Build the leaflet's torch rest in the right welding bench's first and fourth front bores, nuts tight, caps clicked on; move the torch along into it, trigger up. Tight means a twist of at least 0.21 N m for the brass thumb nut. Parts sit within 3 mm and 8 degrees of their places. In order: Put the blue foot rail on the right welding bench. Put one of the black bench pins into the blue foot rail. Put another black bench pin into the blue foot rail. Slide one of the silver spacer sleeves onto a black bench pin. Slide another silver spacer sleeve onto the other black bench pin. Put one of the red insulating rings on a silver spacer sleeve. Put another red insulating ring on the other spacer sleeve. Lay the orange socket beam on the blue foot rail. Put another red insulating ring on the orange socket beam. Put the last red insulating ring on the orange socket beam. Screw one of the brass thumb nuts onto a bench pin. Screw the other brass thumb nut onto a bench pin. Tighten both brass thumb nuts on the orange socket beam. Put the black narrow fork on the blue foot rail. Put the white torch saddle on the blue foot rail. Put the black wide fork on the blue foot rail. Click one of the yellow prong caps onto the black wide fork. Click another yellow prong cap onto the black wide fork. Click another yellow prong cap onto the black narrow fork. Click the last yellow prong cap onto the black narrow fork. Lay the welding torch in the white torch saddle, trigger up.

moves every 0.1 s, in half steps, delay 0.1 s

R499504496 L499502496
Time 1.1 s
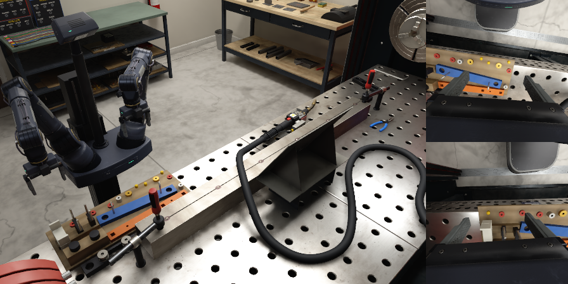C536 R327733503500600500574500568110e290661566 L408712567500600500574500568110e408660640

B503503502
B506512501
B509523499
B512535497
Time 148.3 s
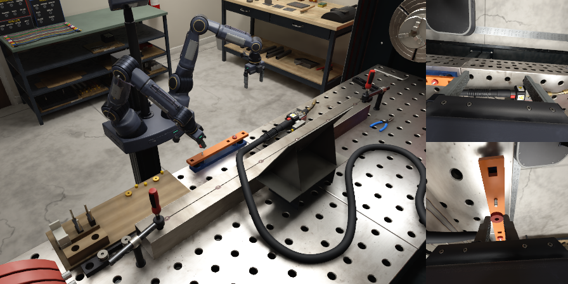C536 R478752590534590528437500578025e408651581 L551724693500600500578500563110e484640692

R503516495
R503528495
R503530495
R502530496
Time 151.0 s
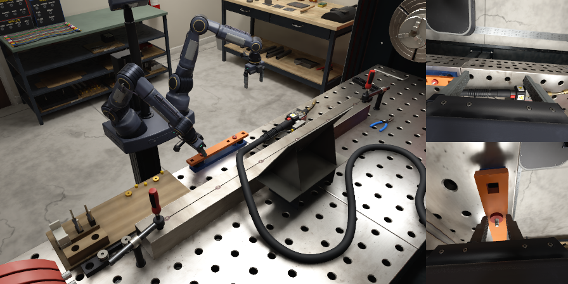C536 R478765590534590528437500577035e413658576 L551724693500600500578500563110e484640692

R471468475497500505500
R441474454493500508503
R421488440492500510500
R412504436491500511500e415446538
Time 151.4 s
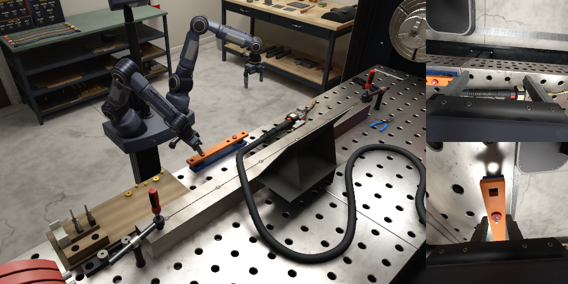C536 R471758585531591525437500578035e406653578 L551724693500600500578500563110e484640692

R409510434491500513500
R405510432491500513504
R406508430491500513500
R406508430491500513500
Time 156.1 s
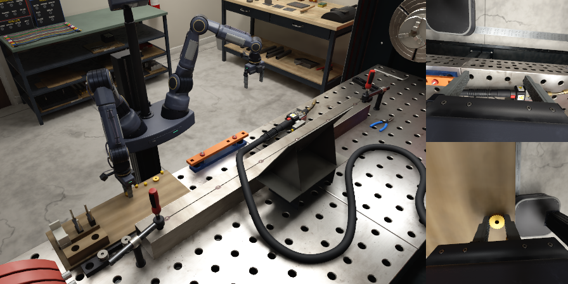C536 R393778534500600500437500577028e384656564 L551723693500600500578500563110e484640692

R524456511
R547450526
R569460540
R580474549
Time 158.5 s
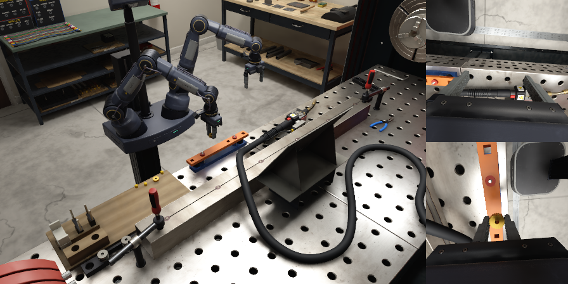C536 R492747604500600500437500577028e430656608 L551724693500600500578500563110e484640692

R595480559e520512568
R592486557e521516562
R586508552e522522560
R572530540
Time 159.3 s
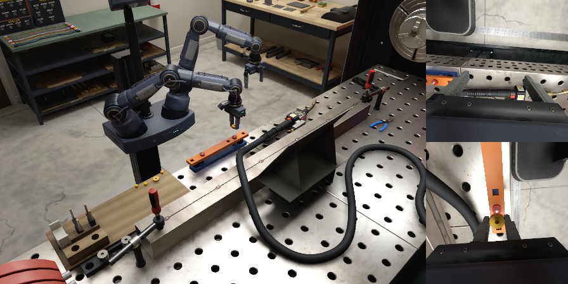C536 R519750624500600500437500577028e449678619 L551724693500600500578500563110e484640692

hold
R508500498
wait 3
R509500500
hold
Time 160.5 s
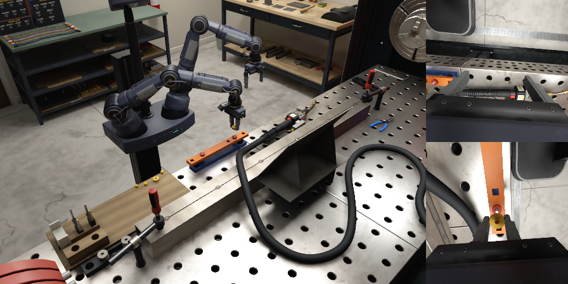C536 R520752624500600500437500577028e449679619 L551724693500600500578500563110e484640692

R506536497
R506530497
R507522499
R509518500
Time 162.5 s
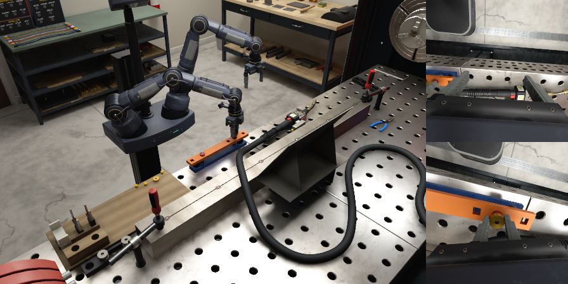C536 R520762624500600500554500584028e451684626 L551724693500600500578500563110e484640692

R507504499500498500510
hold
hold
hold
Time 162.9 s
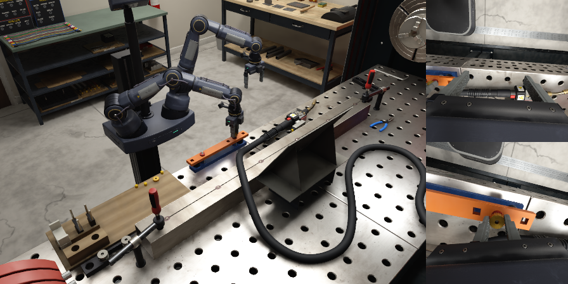C536 R520762624500600500554500584029e451684626 L551724693500600500578500563110e484640692

hold
hold
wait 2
R506484497
R501468494
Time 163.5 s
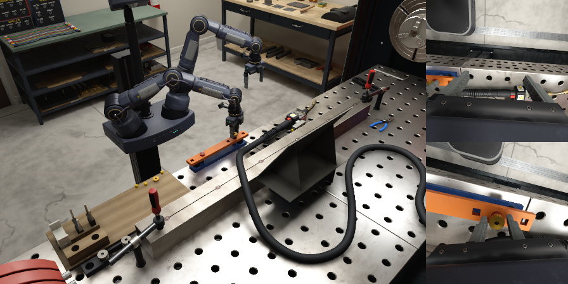C536 R520763624500600500554500584038e451684626 L551724693500600500578500563110e484640692

R483454481500492500500
R459450466500482500500
R434468450502474501500
R419496439501468503500
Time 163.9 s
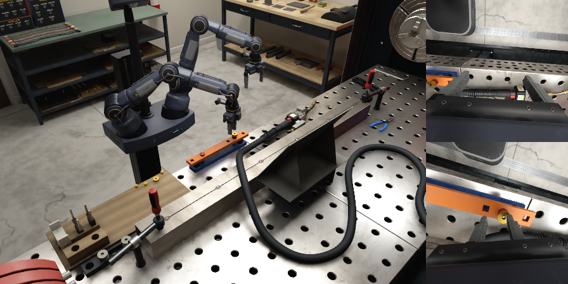C536 R514753620501600500549500587038e446674625 L551724693500600500578500563110e484640692

R415512435499466502500
R411514433499466502500e412406502
R412512436499468502500e413416500
R412512436499468502500e411422492
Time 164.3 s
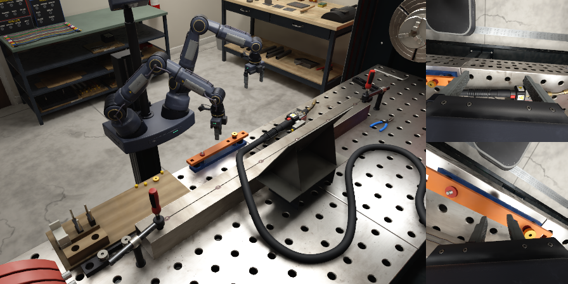C536 R495754607500600500526500597038e435660617 L551723693500600500578500563110e484640692

R412514436500466500500e409428487
R414514437500466500503e409434487
R413512434499466502500e409440487
R415512435499468502500
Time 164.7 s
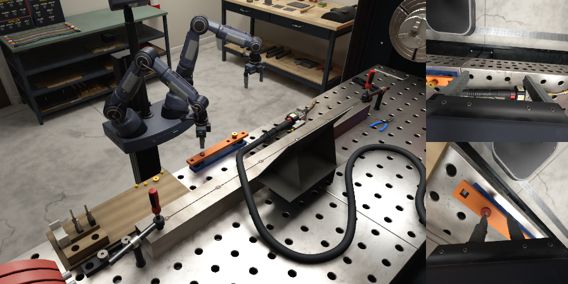C536 R475756594501600500501500600038e424651607 L551724693500600500578500563110e484640692

R413514434499466502500
R411514433499466502500
R413512434499466502500
R411512433499466502500
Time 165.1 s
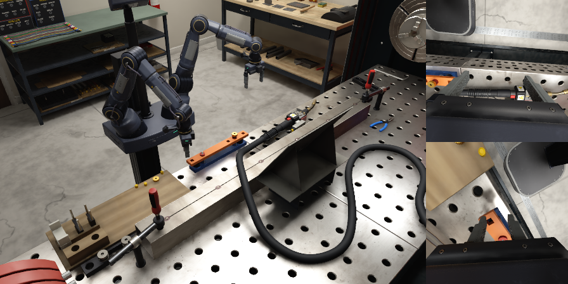C536 R456759581500600500476500597041e413647596 L551724693500600500578500563110e484640692

R413512434499468502500
R414512432499468502500
R417512436499468502500
R424510440499470502500e406470512
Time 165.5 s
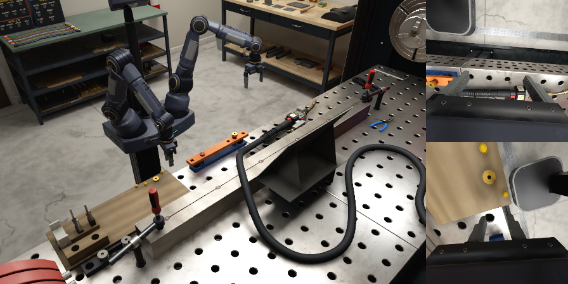C536 R436761567500600500452500588041e400646586 L551724693500600500578500563110e484640692

R438508450499476502500e418470521
R461506467499486502500
R483504481499494502500
R495502488
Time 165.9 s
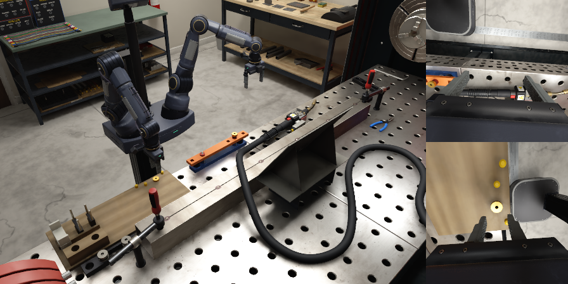C536 R422763558500600501437500578041e392646581 L551723693500600500578500563110e484640692

hold
hold
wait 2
R500500491
R501500489
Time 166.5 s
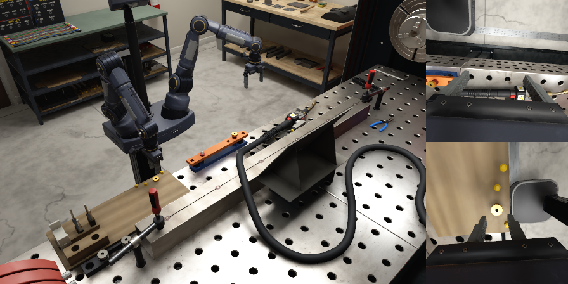C536 R422763558500600500437500577041e392646581 L551723693500600500578500563110e484640692

hold
hold
hold
R501510494
R500522496
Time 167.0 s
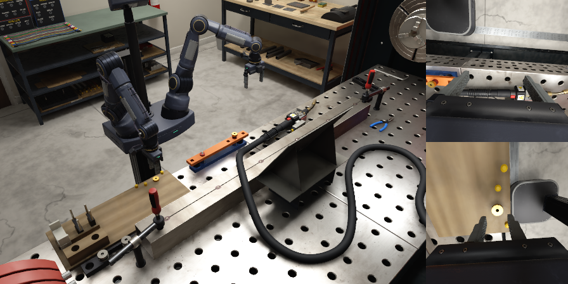C536 R422763557500600500437500577041e392646581 L551723693500600500578500563110e484640692

R500538496
R500550496
R501550494
R502542492
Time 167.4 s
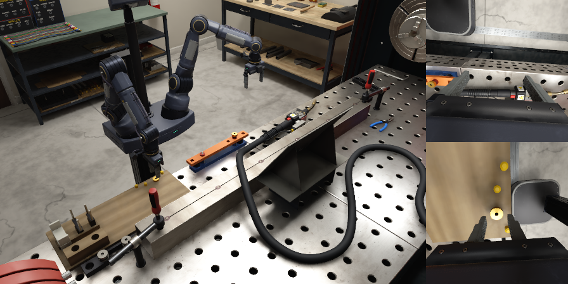C536 R421771558500600501437499578041e396649577 L551723693500600500578500563110e484640692

R502532492
R499522493
R501512494
hold
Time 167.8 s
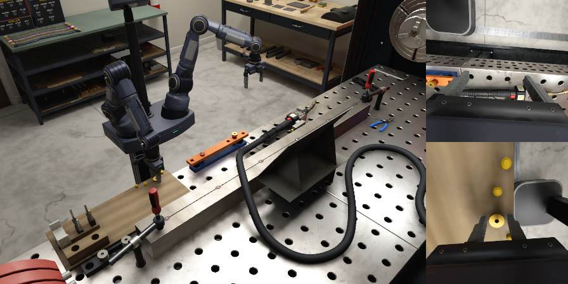C536 R421778558500600500437500578041e400653573 L551723693500600500578500563110e484640692

hold
R501502494500500500460
hold
hold
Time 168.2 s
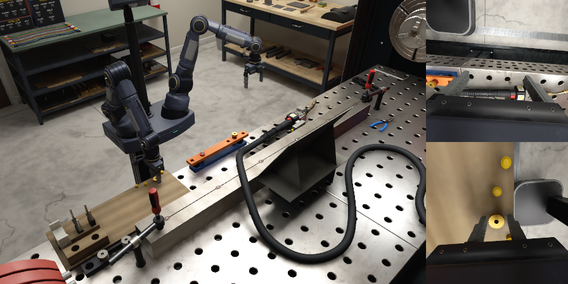C536 R421778558500600501437500578041e400653573 L551723693500600500578500563110e484640692

hold
hold
hold
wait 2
R502486492 L500500491500492500500
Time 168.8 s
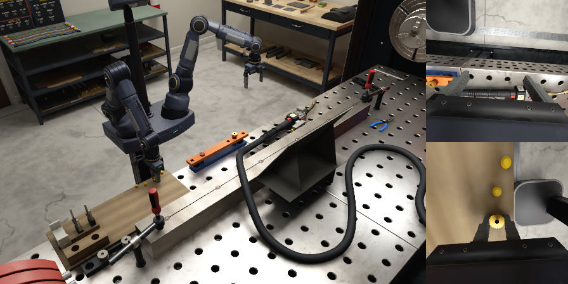C536 R421778558500600501437500578028e400653573 L551723693500600500578500563110e484640692

R506470494499496502500 L496504482500480500493
R522454505499484502500 L492506468500466500500
R543446517500470500500 L487510457500456500488
R561456527500456500500 L484510450500450500500
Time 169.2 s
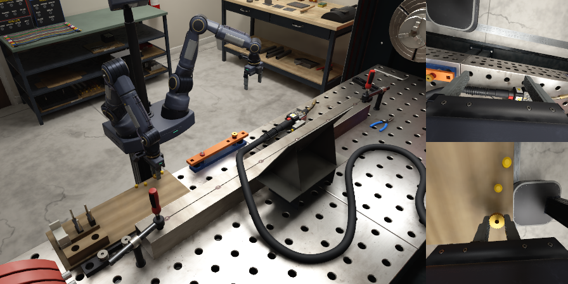C536 R423772559500600500433500574028e398650576 L549724689500600500568500573110e483640692

R571470532499448502500 L482512446500444500492
R575478534499448502500e483466555 L483512447500444500500
R578476536500446500500 L483512445499444502495
R577476538500446500500 L482512446499444502500
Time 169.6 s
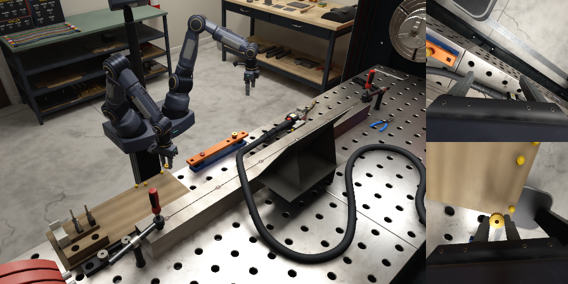C536 R437764567500600500411500546028e400648581 L544727678501600500535500594092e482639692

R575476537500448500500 L482510446502446501494
R577476538500446500500 L482512446500444500500
R576476537500448500500 L483510447500444500495
R577476538501448498500 L482510446499444502500
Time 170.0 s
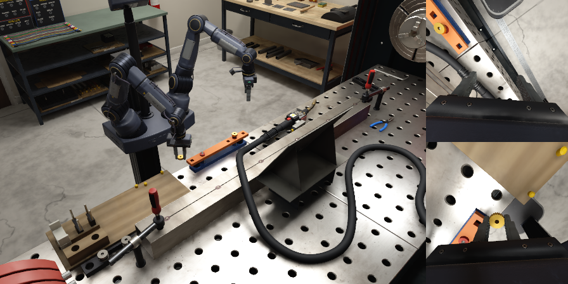C536 R453759576500600500400500507028e405649583 L539729667501600500494500600081e482639690

R579476539501448498500 L483510445499444502494
R575478537500448500500 L480512445500444500500
R568480533500452500500e498478540 L480512445500446500495
R556484526500464500500e490476538 L480512445500444500500
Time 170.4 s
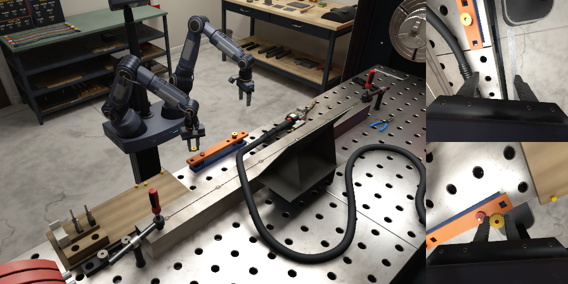C536 R469754584500600500405500468028e412653584 L534732656500600500454500589070e483639686

R538490519500478500500e482472533 L483510445500444500494
R519496506500490500500 L481510444500444500500
L483510445500444500495e464486544
L483512445500444500500
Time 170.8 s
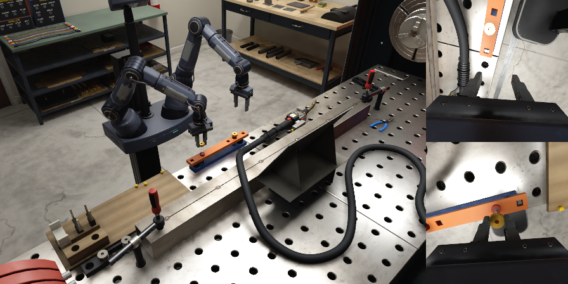C536 R477751589500600500413500450028e417654585 L529735644500600500422500562059e484640681

L481514444499444502494
L483518445500444500500
L482524446501446498495
L482538446498446499500
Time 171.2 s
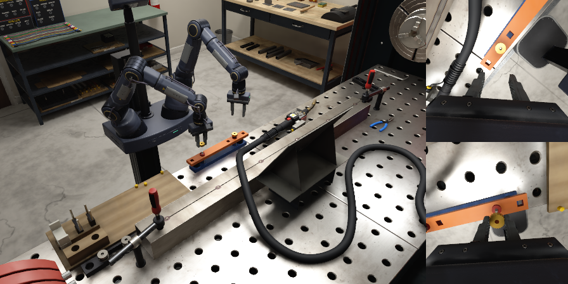C536 R477751589500600500413500450028e417654585 L524738633500600500403500525048e484640671

L486548451498452499500
L492548466500466500500
L499536481501484498500
L504520493
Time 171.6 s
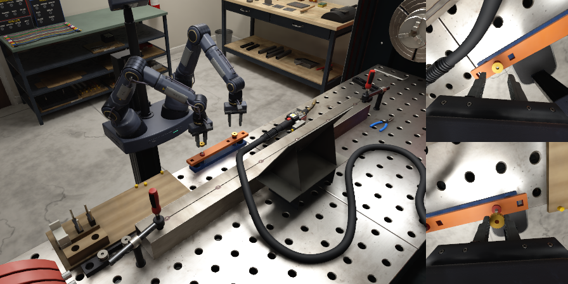C536 R477751589500600500413500450028e417654585 L520748624500600500400500491043e484643660

hold
hold
hold
hold
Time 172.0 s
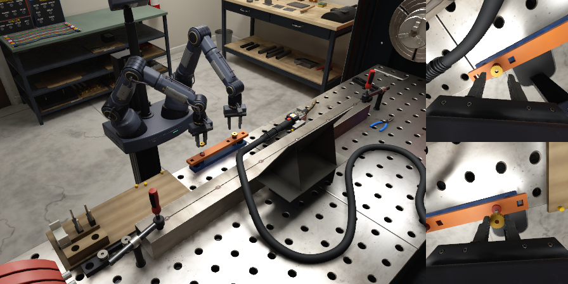C536 R477751589500600500413500450028e417654585 L520751624500600500401500489043e485644658

hold
R507500499 L507500495
R509500500 L510500494
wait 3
R504510497 L506512497500496500500
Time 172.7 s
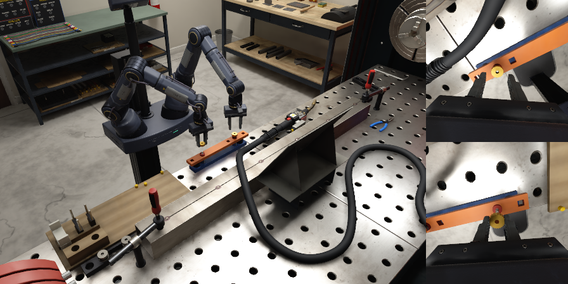C536 R477751589500600500413500450028e417655585 L520751623500600500401500489043e485644658

R504520497 L505526498500494500500
R504532497 L504540500503490499500
R501536498 L504544502503490499500
R503532499 L504538500501494498500
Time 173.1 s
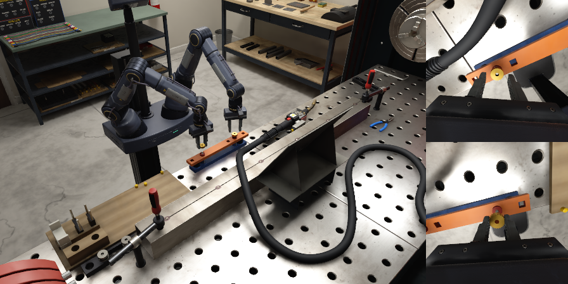C536 R477755589500600500413500450028e418656585 L520756624500600500401500485043e486646655

R504522497 L505524498
R504518497 L506514497
R504514497 L506504497
hold
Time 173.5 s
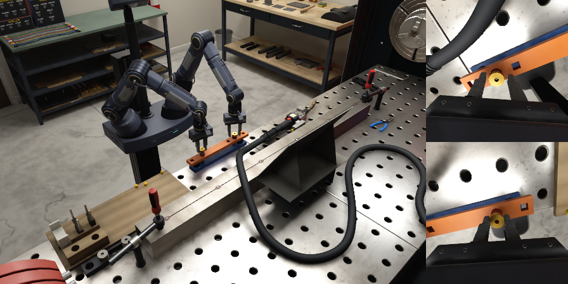C536 R477760589500600500413500450028e420658584 L520762624500600500402500482043e488648652

hold
L508500498502498501460
R505510498 L506500497502498501460
L507500495501500498460
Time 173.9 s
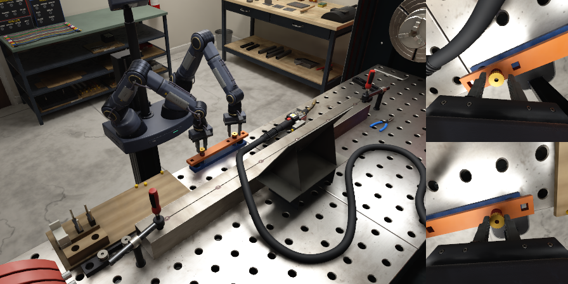C536 R477760589500600500413500450028e420658584 L519762624499600500402499482043e488648652

hold
L506500497501500498466
hold
hold
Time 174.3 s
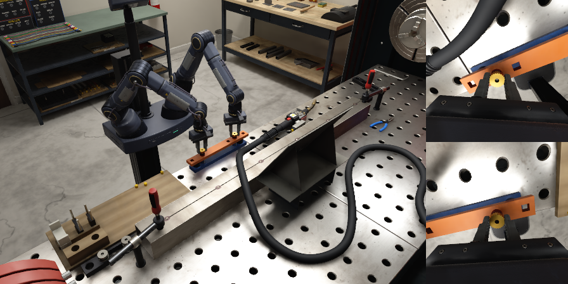C536 R477761589500600500413500450028e421658584 L520762624500600500402500482028e488649652

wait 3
R505502496502542501500 L504500497500544500500
R505504496502584501500 L504500497500588500500
R504504497500602500500 L504500497500606500500
R504504497499604502500e482452574 L504500497500608500500
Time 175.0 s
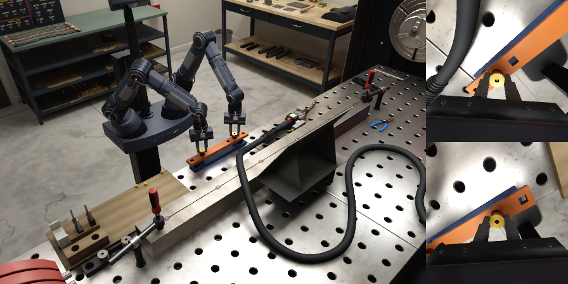C536 R477762589500600501401500488028e422658586 L520762624500600500403500523028e490649654

R505506496499604502500 L504500497500608500500
R505506496499604502500 L504500497500610500500
R502506496499604502500 L504500497501610498500
R502504496499604502500 L504500497501608498500
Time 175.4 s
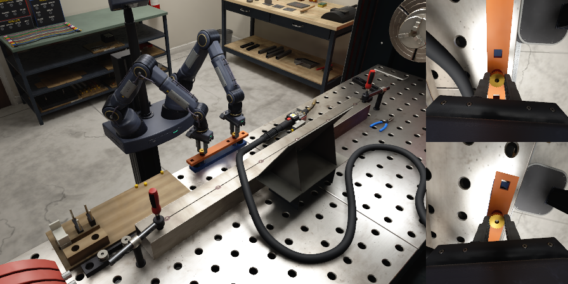C536 R477762589501600500421500561028e425656594 L520762624499600500449500586028e495649659

R502504496499606502500 L504500497500608500500
R502504496501602503500e480462578 L504500497500606500500
R502504496501602503500 L504500497500606500500
R502504496501602503500 L504500497500604500500
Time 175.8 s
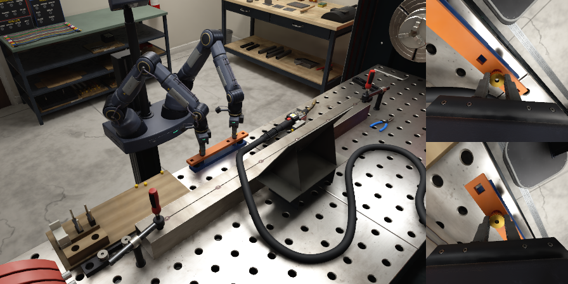C536 R477762589500600500486500599028e428656603 L520763624500600500527500596028e499651663

R502504496502606501500 L504500497500608500500
R501504498500606500500 L504500497500608500500
R501504498502604501500e477472583 L504500497500608500500
R501504498502602501500 L504500497500606500500
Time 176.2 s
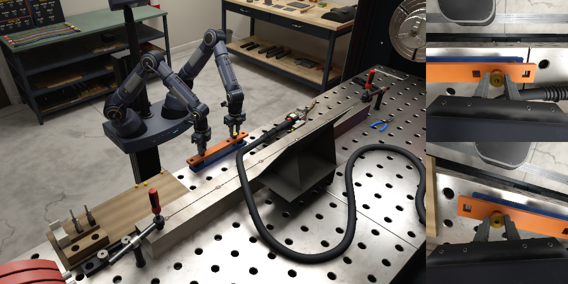C536 R477762589501600500560500580028e431656611 L520763624500600500588500548028e503652667

R501504498502602501500 L504500497500606500500
R501504498502602501500 L502500496500606500500
R501504498500602500500 L502500496500604500500
R501504498499604502500 L502500496500606500500
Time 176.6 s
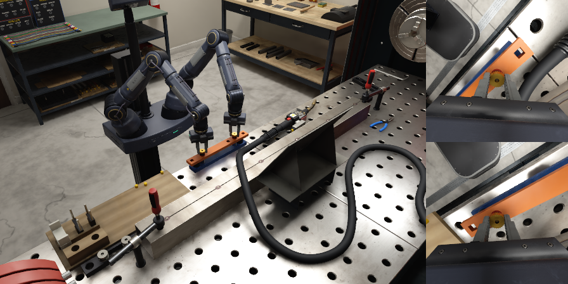C536 R477762589500600500599500516028e435659620 L520763624500600500596500471028e506654671

R503504499502604501500e480488587 L502500496500608500500
R503504499502604501500 L503500495502608501500
R503504499499602502500 L502500496500606500500
R503504499499602502500 L502500496499606502500
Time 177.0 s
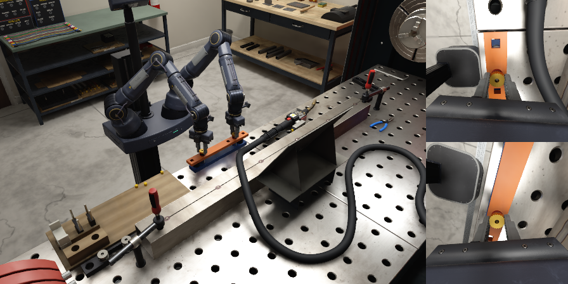C536 R477762589500600500581500442028e438663629 L520763624500600500545500411028e510657674

R503504499502604501500 L502500496500606500500
R503504499502604501500 L502500496500608500500
R504504497500602500500e477502583 L502500496500606500500e481478563
R504504497499594502500 L502500496499598502500
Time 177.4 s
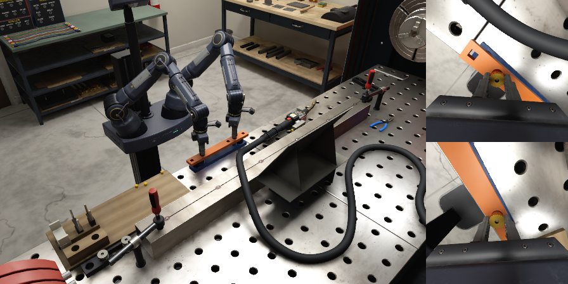C536 R477762589500600500518500402028e441668636 L520763624500600500467500406028e513659677

R504504497501560503500 L502500496501562503500
R504504497500522500500 L502500496502522501500
hold
hold
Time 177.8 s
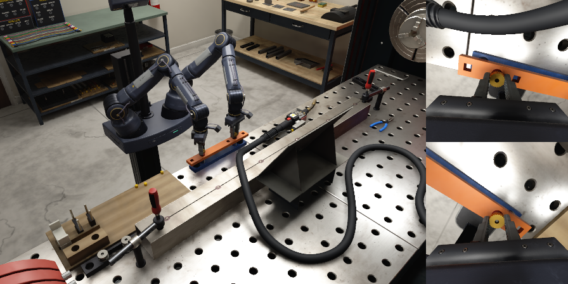C536 R477762589500600500481500402028e443673640 L520763624500600500434500425028e516662680

R504504497500500500512 L504500497500498500512
hold
hold
hold
R505502496500492500500 L502500492499492502500
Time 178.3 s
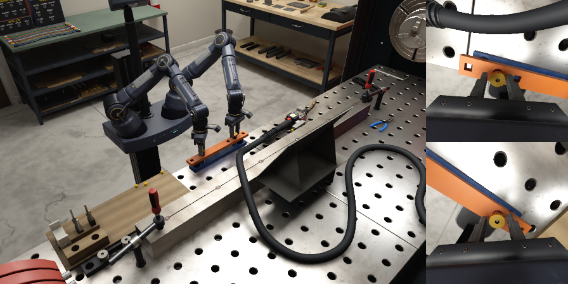C536 R477763589500600500481500402040e443673640 L520763624500600500435500424040e516662680

R505500496500458500500 L502500492499458502500
R505500496500422500500 L504502493500420500500
R506500497500404500500e449444522 L503500495500402500500
R506500497499402502500 L503500495500402500500
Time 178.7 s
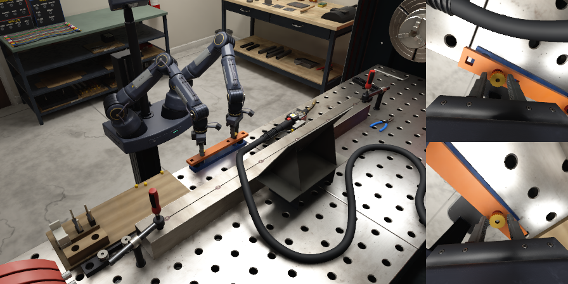C536 R477763589500600500512500401040e442670637 L520763624500600500461500408040e515661678

R505500496500402500500 L503500495500400500500
R505500496500402500500 L503500495500400500500
R505502496500402500500 L503500495502400501500
R505502496500402500500e448444512 L503502495500400500500
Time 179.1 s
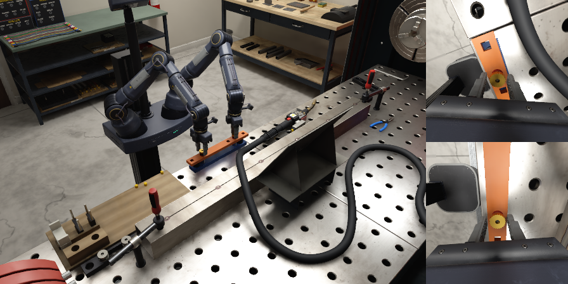C536 R477763589500600500576500434040e439665631 L520763624500600500534500406040e511658675

R505502496500400500500 L502502492500398500500
R505500498500400500500 L503500495499398502500
R505500496500402500500 L503500495500400500500
R505500496500400500500 L502500496502400501500
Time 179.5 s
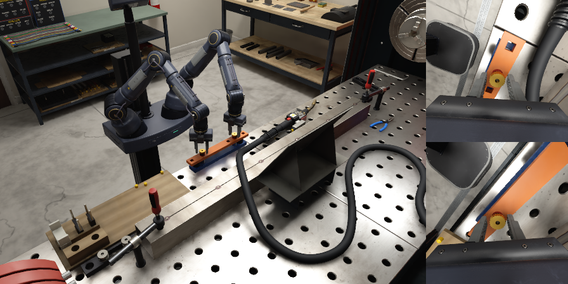C536 R477763589500600500600500502040e436660623 L520763624500600500589500455040e508655672

R505502496500400500500e445450504 L503500495502400501500
R506502497500402500500 L505500496500400500500
R504502497500404500500 L503500495500402500500
R505500496500402500500 L503500495500400500500
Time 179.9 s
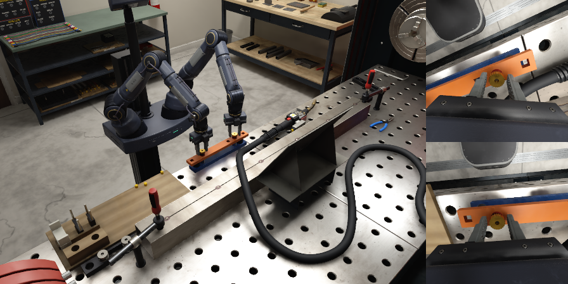C536 R477763589500600500571500570040e433657614 L520763624500600500596500529040e504653668

R505502496500402500500 L505502496500398500500
R505502496500404500500e451458502 L504502497502400501500
R504502497500400500500 L504500497502400501500
R505502498500402500500 L505500496501402498500
